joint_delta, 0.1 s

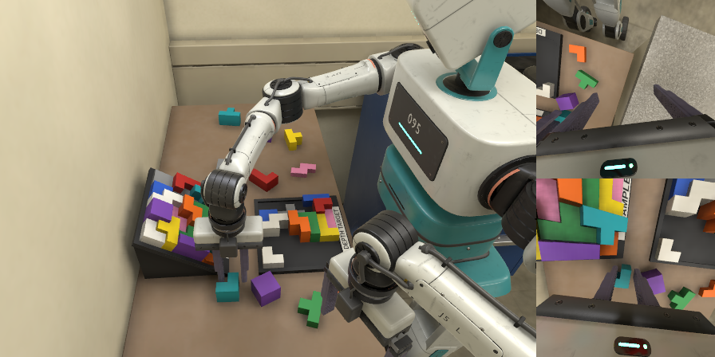R joints 83 -4 -87 59 83 -89 -20, 510 58 45, 0 0 -100, -99 13 0, 37. L joints 96 72 -85 132 99 -97 80, 329 282 138, 0 0 -100, -34 94 0, 128. Torso joints 381. Base. Camera 526 560 778, -13 -73 -67, -99 17 1

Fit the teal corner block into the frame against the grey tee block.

R489500495499492510500500 B500500500
